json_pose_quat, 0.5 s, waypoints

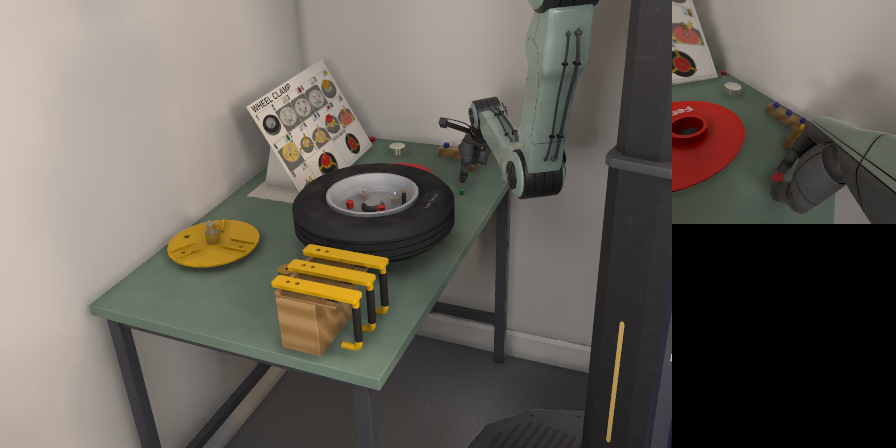R 499 -388 770, 22 9 -97, 36 -93 0, 4, tips 20 38 149, 22 69 150, 8 53 79, -13 51 70. Base. Camera -464 1236 1647, 58 -66 -47, -77 -63 -8
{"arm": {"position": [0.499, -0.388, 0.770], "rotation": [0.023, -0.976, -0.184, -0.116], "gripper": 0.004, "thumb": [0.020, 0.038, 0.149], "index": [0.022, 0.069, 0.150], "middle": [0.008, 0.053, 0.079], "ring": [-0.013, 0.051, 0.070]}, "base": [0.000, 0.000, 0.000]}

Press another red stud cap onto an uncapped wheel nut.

{"arm": {"position": [0.497, -0.388, 0.765], "rotation": [0.057, -0.936, -0.174, -0.300], "gripper": 0.000, "thumb": [0.020, 0.044, 0.147], "index": [0.023, 0.062, 0.149], "middle": [0.008, 0.053, 0.078]}}
